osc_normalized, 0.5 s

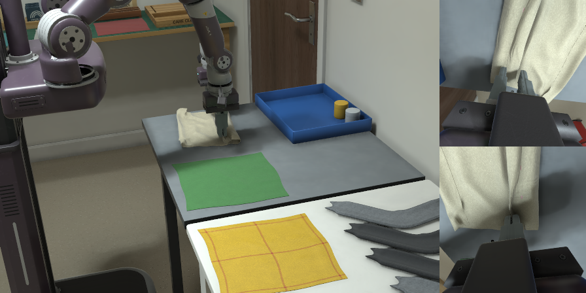R 458 -67 32, 0 5 -100, 100 -3 0, 2. L 485 112 43, 0 -3 -100, -100 3 0, 23. Base. Camera 70 -1647 766, 21 88 -43, 97 -25 -5

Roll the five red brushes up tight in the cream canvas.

[0.000, 0.000, 0.000, 0.000, 0.000, 0.000, 0.99, -0.022, -0.002, -0.002, 0.000, 0.000, 0.000, 0.50, 0.000, 0.000, 0.000]
